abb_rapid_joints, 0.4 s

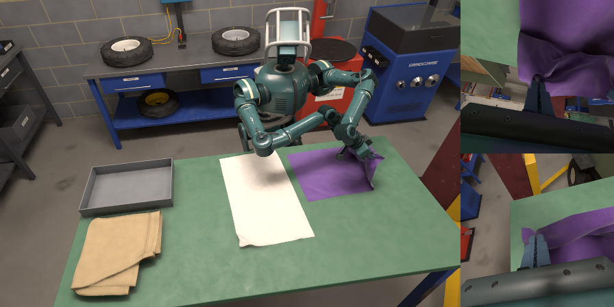R joints 83 11 -75 105 -108 60 19, 399 168 958, 18 71 -69, 97 -24 0, 2. L joints 115 1 -120 67 -88 106 -50, 553 129 976, 18 69 -70, -97 25 0, 3. Torso joints 286. Base. Camera 1147 -696 1823, -69 24 -69, 37 93 -5
T_ROB_R: MoveAbsJ [82.5,11.2,-75.2,105.3,-107.6,59.9,18.7], vmax, fine, tool0;
T_ROB_R: g_MoveTo 2.2;
T_ROB_L: MoveAbsJ [115.4,0.9,-120.1,67.5,-88.3,105.9,-49.8], vmax, fine, tool0;
T_ROB_L: g_MoveTo 2.7;
Set_torso [285.7];
Set_base [0.0,0.0,0.0];

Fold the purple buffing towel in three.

T_ROB_R: MoveAbsJ [80.1,9.4,-74.6,103.7,-112.6,54.5,19.8], vmax, fine, tool0;
T_ROB_R: g_MoveTo 4.9;
T_ROB_L: MoveAbsJ [116.8,2.5,-123.1,69.5,-91.6,106.7,-51.1], vmax, fine, tool0;
T_ROB_L: g_MoveTo 5.6;
Set_base [0.0,0.2,0.0];
